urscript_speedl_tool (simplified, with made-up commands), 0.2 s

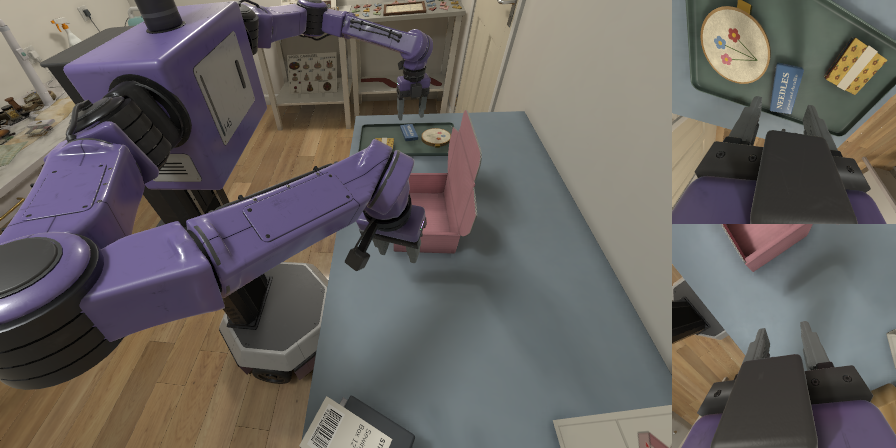R 69 451 344, 19 96 18, 89 -9 -45, 46. L 202 543 990, 0 100 0, -100 0 -8, 61. Base. Camera 623, -7 73 68, 99 10 0

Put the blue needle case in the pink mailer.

right: speedl(in_tool([0.000, 0.000, 0.000, 0.00, 0.00, 0.00]), a=5)
right: rq_move(130)
left: speedl(in_tool([-0.008, 0.001, 0.109, -0.01, -0.02, 0.03]), a=5)
left: rq_move(90)
set_base([0.000, 0.000, 0.00])
